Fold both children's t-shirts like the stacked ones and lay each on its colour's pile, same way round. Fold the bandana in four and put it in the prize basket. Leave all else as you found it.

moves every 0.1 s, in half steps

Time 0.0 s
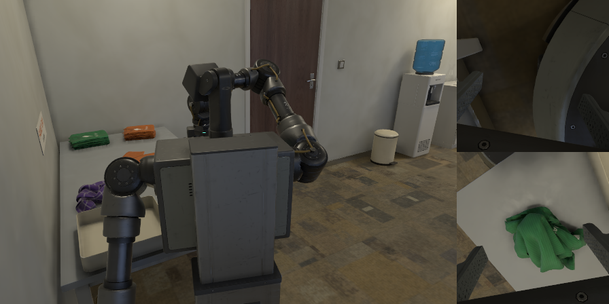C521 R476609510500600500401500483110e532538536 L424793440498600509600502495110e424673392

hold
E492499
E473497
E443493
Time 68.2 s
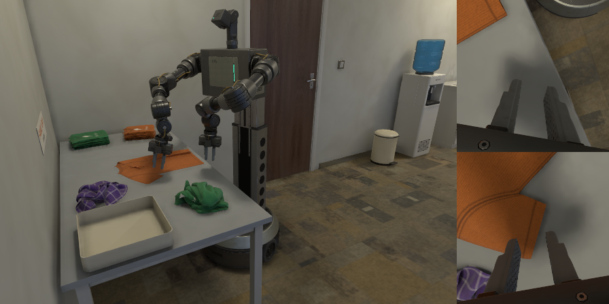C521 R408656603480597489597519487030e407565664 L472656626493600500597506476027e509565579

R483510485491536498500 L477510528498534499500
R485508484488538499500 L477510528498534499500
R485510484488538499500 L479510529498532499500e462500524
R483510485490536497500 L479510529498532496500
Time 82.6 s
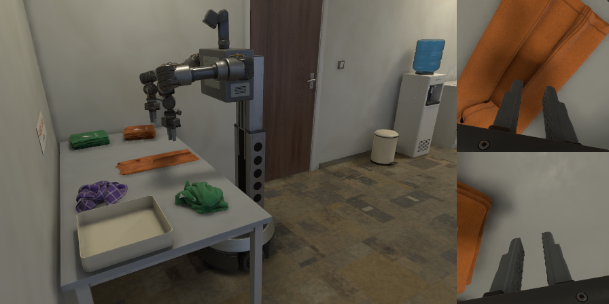C521 R372636750502599483576488437023e390560818 L418639663500600500577500436024e430545609

hold
hold
R527510473500486502512e487498485 L513510499504486501510
R553522449497472503500e475498466 L525520500505472503500
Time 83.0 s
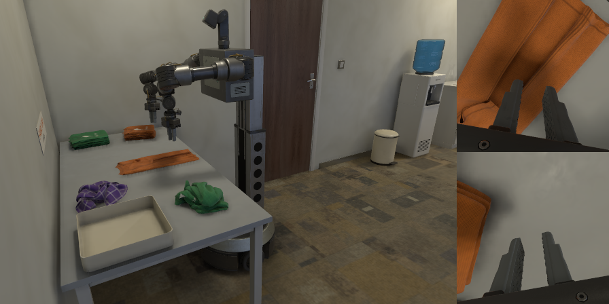C521 R374637749502599483578488439023e389560817 L419640663500600501578501438024e431546609

R569528432497462503500e466500453 L533526499507462504500
R570528430497462503500e467512447 L531524497509460504500
R569528432497462503500e469526439 L531524499510462502500
R569528434495462503500e470524436 L531524499508462500500
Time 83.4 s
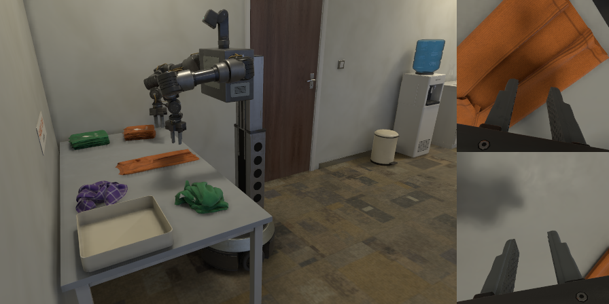C521 R387642735504598482591489460035e383562807 L425645662496600506592506460034e434552603

R569528434495462503500e470526425 L533526501508462500500
R567528433495462503500 L533526499510462500500
R569528432495462503500 L533526499510464500500
R571528432495462503500 L531526499510462500500
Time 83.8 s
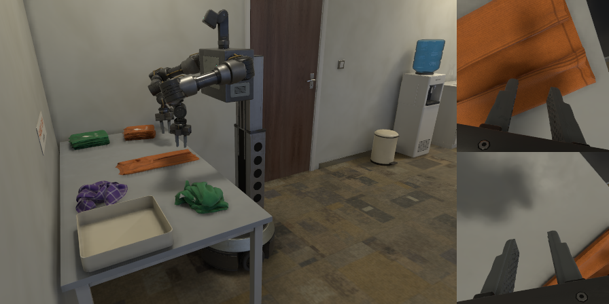C521 R400648722507598480599490486035e377569792 L431650663494599511599507485034e438560598

R571528432495462503500e481528405 L531526501510462500500
R569528432495462505500e484526400 L531526499511462498500
R567528433495464505500e494532402 L533526499511464498500
R569528432495464505500 L533526499511464498500
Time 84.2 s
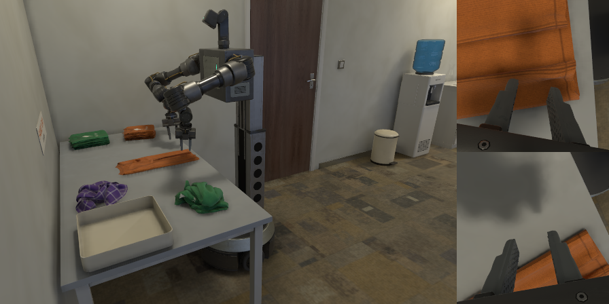C521 R414654708509597479599493512035e375576773 L437655662492598516599507512034e443568593

R567528433495464505500 L533524499511464498500
R569528434493462505500 L531524499511462496500
R569528434493462505500 L531524499511462496500
R566526437493466505500 L529524500511466496500
